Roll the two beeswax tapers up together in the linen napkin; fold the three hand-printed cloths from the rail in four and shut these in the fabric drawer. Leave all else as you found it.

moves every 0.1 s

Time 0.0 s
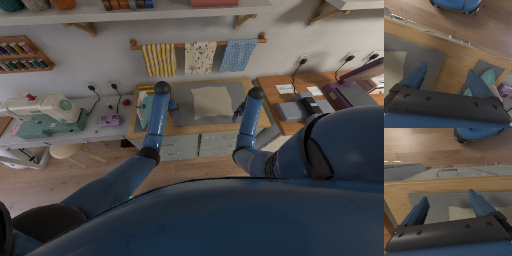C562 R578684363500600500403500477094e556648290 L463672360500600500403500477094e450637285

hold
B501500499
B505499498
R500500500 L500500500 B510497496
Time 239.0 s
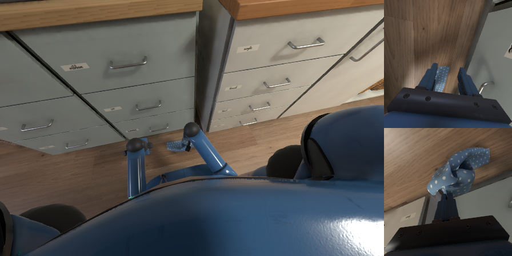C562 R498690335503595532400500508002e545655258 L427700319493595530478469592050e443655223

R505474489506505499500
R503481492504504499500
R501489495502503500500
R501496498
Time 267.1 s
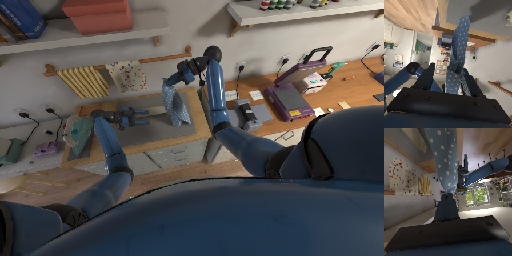C562 R467612367414550488514500401002e532633314 L437654348591534521477501597060e422646266

hold
hold
hold
hold
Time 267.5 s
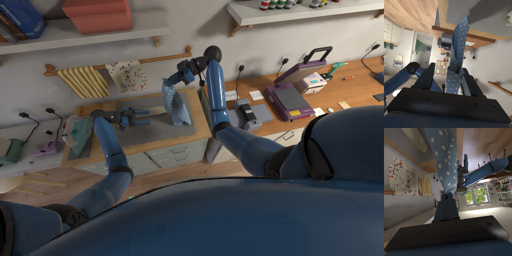C562 R467612367414550488514500401002e532633314 L437654348591534521477501597060e422646266

hold
hold
hold
hold
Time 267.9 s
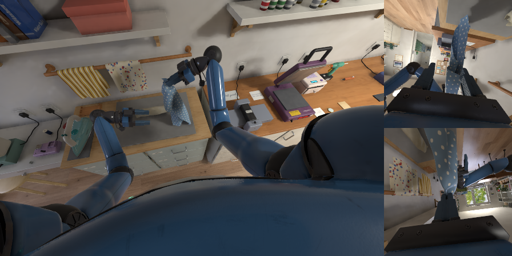C562 R467612367414550488514500401002e532633314 L437654348591534521477501597060e422646266

hold
hold
hold
hold
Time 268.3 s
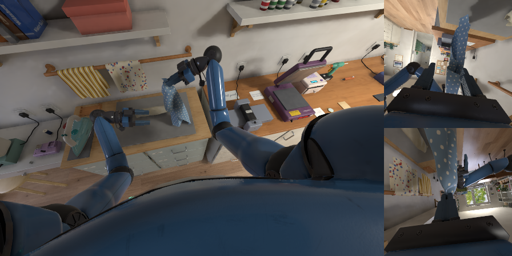C562 R467612367414550488514500401002e532633314 L437654348591534521477501597060e422646266

hold
hold
hold
hold
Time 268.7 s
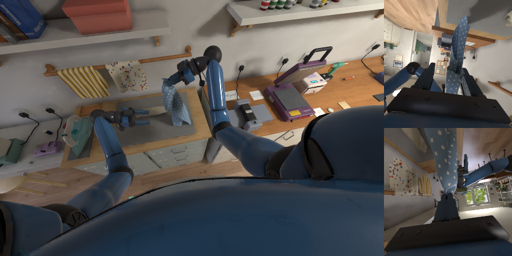C562 R467612367414550488514500401002e532633314 L437654348591534521477501597060e422646266

hold
hold
hold
hold
